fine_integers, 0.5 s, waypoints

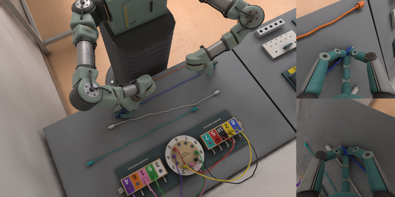R 382 -275 837, 0 -62 -79, 0 79 -62, 13, tips 0 -16 147, 12 6 146, -12 6 146. L 388 269 834, 1 62 -79, 1 79 62, 7, tips 0 17 147, 9 -2 143, -8 -1 143. Base. Camera 716 -299 1868, -30 17 -94, 48 88 0
38248,-27505,83685,15,29641,-10258,1266,0,-1573,14674,1242,590,14623,-1193,632,14601,38771,26946,83373,197,29628,10207,686,0,1699,14704,855,-150,14337,-850,-142,14337,0,0,0

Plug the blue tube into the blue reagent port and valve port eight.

38209,-27602,83232,36,29662,-10244,0,0,-1643,14615,-554,-297,13425,511,-264,13501,38807,26952,83307,193,29643,10187,0,0,1414,14611,-473,194,13544,367,79,13645,0,1,3
